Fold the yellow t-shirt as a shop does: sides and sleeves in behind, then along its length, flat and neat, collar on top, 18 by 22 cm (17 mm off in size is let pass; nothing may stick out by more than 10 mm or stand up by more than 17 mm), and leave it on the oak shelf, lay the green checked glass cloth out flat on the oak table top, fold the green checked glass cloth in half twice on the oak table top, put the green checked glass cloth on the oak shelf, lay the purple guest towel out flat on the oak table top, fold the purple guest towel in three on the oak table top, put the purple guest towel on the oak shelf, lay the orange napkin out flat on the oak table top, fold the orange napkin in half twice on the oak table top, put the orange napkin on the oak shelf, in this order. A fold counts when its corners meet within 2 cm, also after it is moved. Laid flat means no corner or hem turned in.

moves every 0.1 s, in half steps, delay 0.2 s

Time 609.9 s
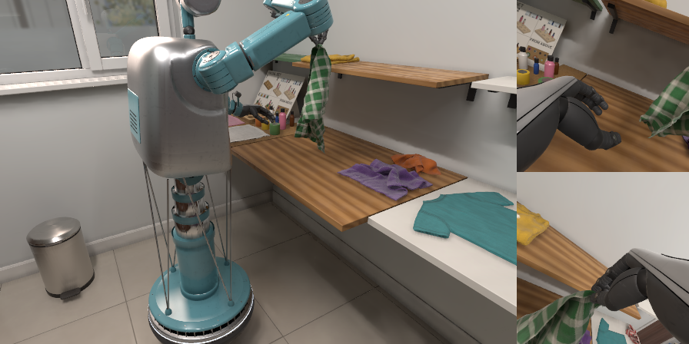C524 R554514577539592508590460519000t515537625i522550626m505549625e535492499 L507598608578547460454501411044t515483625i521423625m504423626e389593622

L503502497499498497500
hold
hold
hold
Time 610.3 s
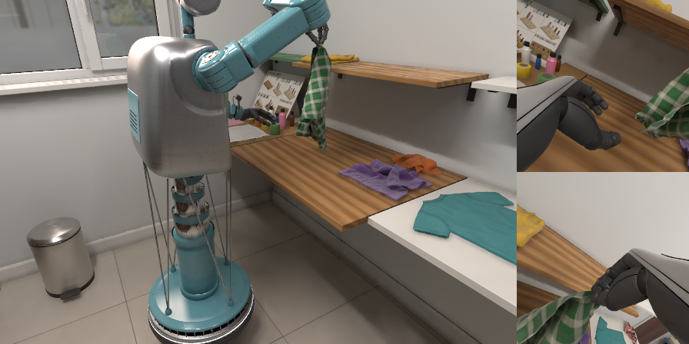C524 R554514577540591507590459516000t515537625i522550626m505549625e533490500 L509599607582543462457500410044t515483625i521423625m504423626e389596616

hold
hold
L499500502
hold
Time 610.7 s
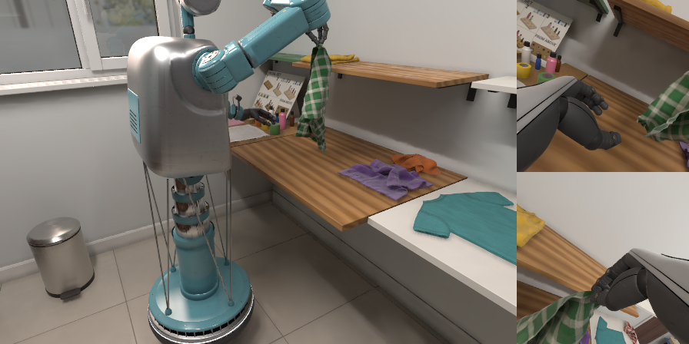C524 R554514577540591507590459516000t515537625i522550626m505549625e533490500 L509599607582542462458501409044t515483625i521423625m504423626e389596616

hold
hold
hold
hold
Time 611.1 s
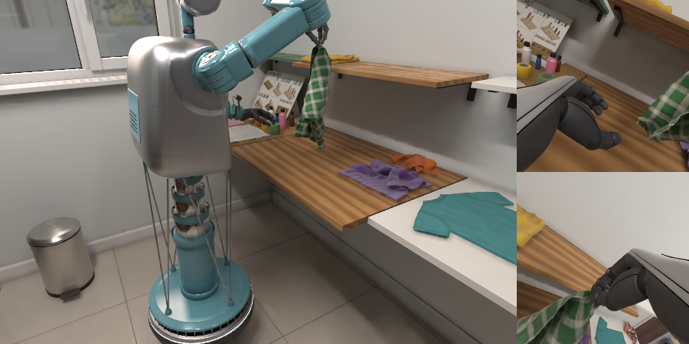C524 R554514577540591507590459516000t515537625i522550626m505549625e533490500 L509599607582542462458501409044t515483625i521423625m504423626e389596616

hold
hold
hold
hold
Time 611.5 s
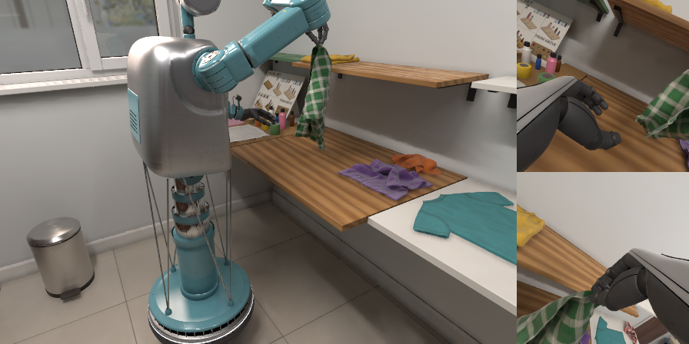C524 R554514577540591507590459516000t515537625i522550626m505549625e533490500 L509599607582543462458501409044t515483625i521423625m504423626e389596616

hold
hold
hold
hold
